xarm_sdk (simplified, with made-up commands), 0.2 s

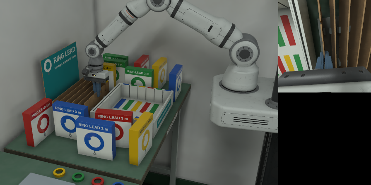R 700 2 74, 0 0 -100, 99 -12 0, 2. Base. Camera 192 1380 772, 19 -88 -43, -98 -22 1
arm.set_servo_cartesian([700.4, 1.6, 73.9, -179.9, 0.1, 82.9])
arm.set_gripper_position(17)
base.move(0.0, 0.0, 0.0)

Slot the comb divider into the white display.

arm.set_servo_cartesian([699.1, 1.3, 116.0, -179.8, 0.1, 82.4])
arm.set_gripper_position(0)
